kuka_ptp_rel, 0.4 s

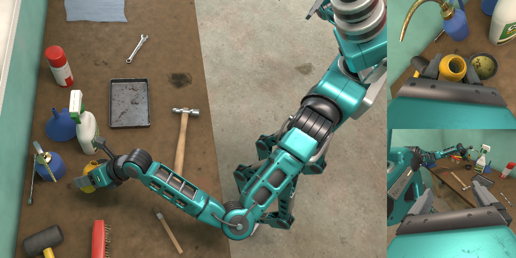R joints 48 41 -3 132 -60 81 -19, 286 -98 359, -3 95 -32, 98 8 16, 94. L joints 0 64 17 89 -139 62 -18, 476 646 103, 61 42 -67, -2 -84 -54, 49. Torso joints 220. Camera 108 776 1052, 21 -42 -88, -80 -60 10

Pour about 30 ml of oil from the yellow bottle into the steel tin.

R: PTP_REL {A1 -0.34, A2 0.00, A3 0.09, A4 0.11, A5 -0.07, A6 -0.01, A7 -0.17}
L: PTP_REL {A1 0.18, A2 -4.24, A3 4.52, A4 3.99, A5 -5.58, A6 8.78, A7 14.29}
L: GRIP(46.2)
SET_torso({t1 1.2})
